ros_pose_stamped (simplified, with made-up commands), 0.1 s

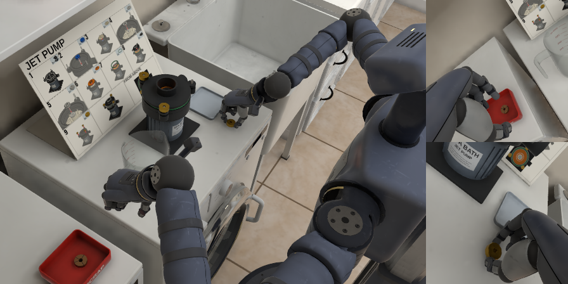R 468 -195 15, 0 1 -100, 100 0 0, 10, tips 15 30 124, 16 65 126, 6 43 71, -10 40 62, -21 39 57. L 462 321 216, 0 0 -100, -100 0 0, 25, tips 14 -19 125, 15 -74 125, 7 -43 74, -10 -40 66, -22 -39 60. Base. Camera 118 760 1059, 26 -61 -75, -87 -49 11
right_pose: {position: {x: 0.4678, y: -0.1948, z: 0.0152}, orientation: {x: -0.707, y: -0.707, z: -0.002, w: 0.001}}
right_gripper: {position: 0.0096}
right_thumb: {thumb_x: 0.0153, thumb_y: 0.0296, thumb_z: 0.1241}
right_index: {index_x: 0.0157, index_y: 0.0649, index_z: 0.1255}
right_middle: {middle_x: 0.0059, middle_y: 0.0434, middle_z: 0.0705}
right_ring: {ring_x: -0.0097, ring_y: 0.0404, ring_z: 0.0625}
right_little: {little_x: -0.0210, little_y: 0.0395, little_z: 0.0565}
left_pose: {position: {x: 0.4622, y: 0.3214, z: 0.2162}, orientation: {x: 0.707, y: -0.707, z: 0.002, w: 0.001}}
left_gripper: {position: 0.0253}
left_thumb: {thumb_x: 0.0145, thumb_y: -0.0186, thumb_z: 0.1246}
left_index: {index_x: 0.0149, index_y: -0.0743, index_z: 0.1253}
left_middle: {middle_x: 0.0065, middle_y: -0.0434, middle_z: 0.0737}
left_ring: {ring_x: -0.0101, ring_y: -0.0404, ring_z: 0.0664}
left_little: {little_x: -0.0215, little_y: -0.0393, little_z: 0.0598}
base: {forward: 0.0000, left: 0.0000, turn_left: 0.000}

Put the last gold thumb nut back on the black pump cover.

right_pose: {position: {x: 0.4680, y: -0.1948, z: 0.0216}, orientation: {x: -0.707, y: -0.707, z: -0.002, w: 0.001}}
right_gripper: {position: 0.0000}
right_thumb: {thumb_x: 0.0170, thumb_y: 0.0461, thumb_z: 0.1188}
right_index: {index_x: 0.0175, index_y: 0.0469, index_z: 0.1196}
right_middle: {middle_x: 0.0060, middle_y: 0.0434, middle_z: 0.0675}
right_ring: {ring_x: -0.0097, ring_y: 0.0405, ring_z: 0.0598}
right_little: {little_x: -0.0200, little_y: 0.0395, little_z: 0.0549}
left_pose: {position: {x: 0.4622, y: 0.3216, z: 0.2162}, orientation: {x: 0.707, y: -0.707, z: 0.002, w: 0.001}}
left_gripper: {position: 0.0258}
left_thumb: {thumb_x: 0.0146, thumb_y: -0.0186, thumb_z: 0.1247}
left_middle: {middle_x: 0.0065, middle_y: -0.0435, middle_z: 0.0739}
left_ring: {ring_x: -0.0101, ring_y: -0.0406, ring_z: 0.0664}
left_little: {little_x: -0.0213, little_y: -0.0393, little_z: 0.0598}
